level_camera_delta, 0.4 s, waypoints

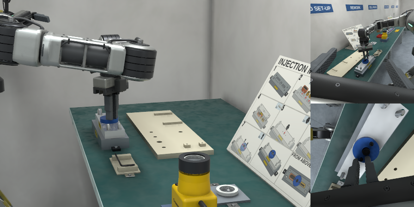R -131 393 1463, 0 100 0, 55 0 84, 14. L -411 152 1713, 75 7 -65, -63 35 -69, 110. Base. Camera 471, 0 24 97, 100 0 0

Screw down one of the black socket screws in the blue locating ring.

R496500497500585500486 L500500500 B500500500
